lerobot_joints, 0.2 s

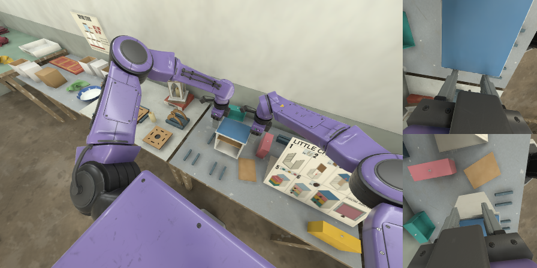R joints 100 -2 63 59 88 88 -66, 565 37 225, 0 -2 -100, -100 -9 0, 50. L joints 122 31 36 92 -41 -68 -27, 546 226 225, 0 2 -100, -100 -9 -1, 50. Torso joints 826. Base. Camera 111 41 772, 48 32 -81, 55 -83 0
{"right_j1.pos": 100.3, "right_j2.pos": -2.2, "right_j3.pos": 63.1, "right_j4.pos": 58.9, "right_j5.pos": 87.6, "right_j6.pos": 87.5, "right_j7.pos": -65.5, "right_grip.pos": 53, "left_j1.pos": 122.3, "left_j2.pos": 31.3, "left_j3.pos": 36.3, "left_j4.pos": 91.9, "left_j5.pos": -41.0, "left_j6.pos": -68.5, "left_j7.pos": -27.4, "left_grip.pos": 53, "t1.pos": 826.1, "forward.pos": 0.0, "left.pos": 0.0, "turn_left.pos": 0.0}

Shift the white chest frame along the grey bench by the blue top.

{"right_j1.pos": 100.4, "right_j2.pos": -2.0, "right_j3.pos": 63.7, "right_j4.pos": 59.3, "right_j5.pos": 88.0, "right_j6.pos": 87.0, "right_j7.pos": -64.9, "right_grip.pos": 53, "left_j1.pos": 122.5, "left_j2.pos": 31.5, "left_j3.pos": 36.8, "left_j4.pos": 92.3, "left_j5.pos": -40.8, "left_j6.pos": -68.0, "left_j7.pos": -27.5, "left_grip.pos": 53, "t1.pos": 826.3, "forward.pos": -6.4, "left.pos": 0.0, "turn_left.pos": 0.0}
